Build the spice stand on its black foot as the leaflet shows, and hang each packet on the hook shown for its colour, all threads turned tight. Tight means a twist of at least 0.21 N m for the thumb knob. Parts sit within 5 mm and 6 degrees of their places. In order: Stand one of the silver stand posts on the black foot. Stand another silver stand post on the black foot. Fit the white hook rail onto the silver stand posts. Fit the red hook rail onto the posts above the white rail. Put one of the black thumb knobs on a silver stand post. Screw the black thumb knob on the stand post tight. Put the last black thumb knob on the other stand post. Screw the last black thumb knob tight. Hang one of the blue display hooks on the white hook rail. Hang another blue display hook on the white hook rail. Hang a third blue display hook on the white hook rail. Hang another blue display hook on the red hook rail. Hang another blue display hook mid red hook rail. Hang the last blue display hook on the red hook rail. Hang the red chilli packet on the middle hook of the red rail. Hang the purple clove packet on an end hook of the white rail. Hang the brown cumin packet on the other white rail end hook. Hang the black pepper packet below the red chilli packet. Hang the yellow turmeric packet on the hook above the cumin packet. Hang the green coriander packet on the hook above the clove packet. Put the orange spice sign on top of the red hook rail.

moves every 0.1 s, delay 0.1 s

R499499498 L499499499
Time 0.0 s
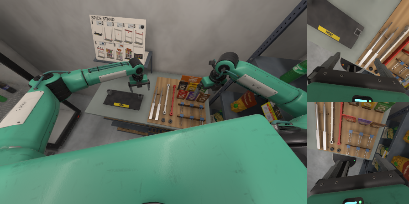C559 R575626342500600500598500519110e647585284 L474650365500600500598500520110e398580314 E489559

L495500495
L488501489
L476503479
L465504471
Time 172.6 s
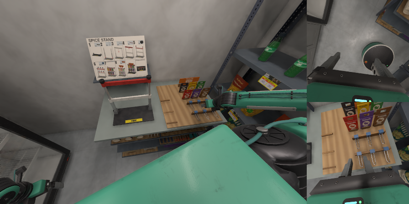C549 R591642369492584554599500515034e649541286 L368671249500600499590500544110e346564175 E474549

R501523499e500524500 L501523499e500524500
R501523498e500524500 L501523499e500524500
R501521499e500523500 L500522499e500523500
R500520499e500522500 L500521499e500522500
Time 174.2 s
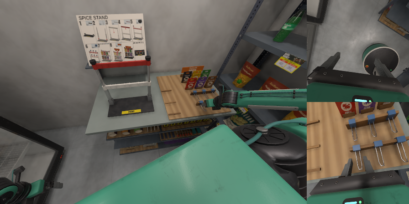C549 R591641369492584554599500514034e649540285 L368669249500600500590500544110e346563174 E474549

hold
R499507504500499500500
R499515509
R499520512500499500500
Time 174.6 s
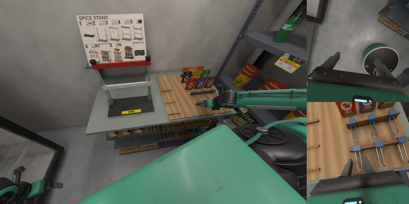C549 R591644371492584554599500515034e649542288 L368669249500600500590500544110e347563175 E474549

R500519512500499500500
R499515510
R499511507
R500506503
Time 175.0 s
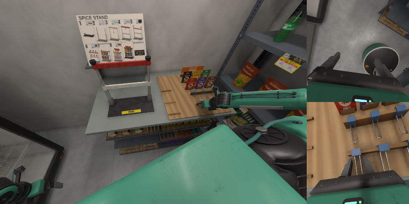C549 R590651375491584553599500516034e648547294 L368669249500600499590500544110e346563174 E474549

R500502500
hold
hold
R500499499500500500466
hold
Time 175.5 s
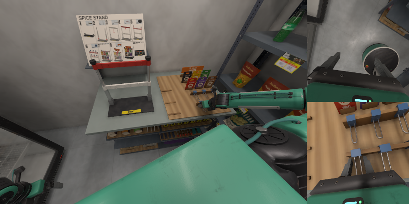C549 R590651376491584554599500516034e647547295 L368669249500600500590500544110e346563174 E474549

hold
hold
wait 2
R501491499
R501483498
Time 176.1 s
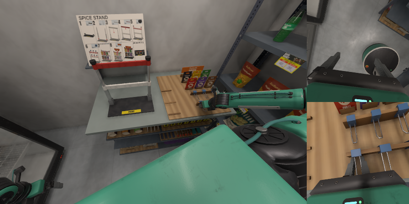C549 R590651376491584553599500516019e648547294 L368669249500600499590500544110e346563174 E474549

R500476498
R499473498
R497465498
R492459497
